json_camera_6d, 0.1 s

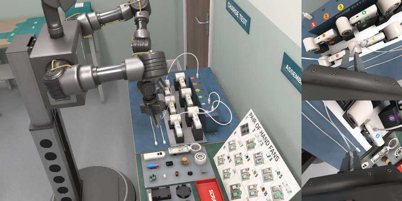R 32 111 1594, 26 83 49, 88 0 -47, 10. L 74 -73 1762, 53 67 53, -45 74 -50, 15. Base. Camera 1105, -8 -81 -58
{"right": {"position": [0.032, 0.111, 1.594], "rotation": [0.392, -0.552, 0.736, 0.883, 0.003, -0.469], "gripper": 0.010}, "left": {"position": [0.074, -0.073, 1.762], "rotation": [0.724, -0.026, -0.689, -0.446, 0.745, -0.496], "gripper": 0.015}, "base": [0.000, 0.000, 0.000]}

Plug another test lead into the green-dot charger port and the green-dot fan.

{"right": {"position": [0.041, 0.099, 1.592], "rotation": [0.483, -0.609, 0.629, 0.817, 0.056, -0.573], "gripper": 0.000}, "left": {"position": [0.106, -0.072, 1.728], "rotation": [0.701, -0.295, -0.649, -0.245, 0.755, -0.608], "gripper": 0.000}, "base": [0.000, 0.000, 0.000]}
